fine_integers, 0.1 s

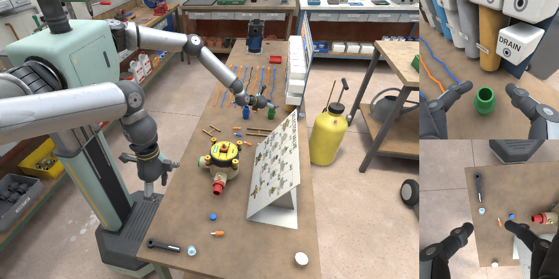R 453 -299 289, 1 0 -100, -1 100 0, 47, tips 0 -33 145, 23 103 129, 0 31 146, -23 100 131. L 770 518 112, 67 61 -43, 68 -73 1, 50, tips 0 35 145, 23 -103 129, 0 -33 147, -23 -100 131. Base. Camera 725 -681 857, -21 73 -65, 97 23 -5
45270,-29875,28915,-89,31349,35,4709,0,-3335,14510,2303,10255,12923,0,3145,14636,-2303,10039,13118,76993,51804,11176,-22068,-8684,-14020,4965,0,3460,14500,2303,-10303,12870,0,-3275,14662,-2303,-10027,13129,0,0,0

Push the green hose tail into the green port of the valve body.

45287,-29853,28898,-99,31354,40,4724,0,-3411,14495,2303,10269,12955,0,3162,14624,-2303,10267,12900,76949,51968,10754,-22076,-8707,-14026,4978,0,3487,14501,2303,-10299,12875,0,-3249,14658,-2303,-10326,12843,-6,16,0
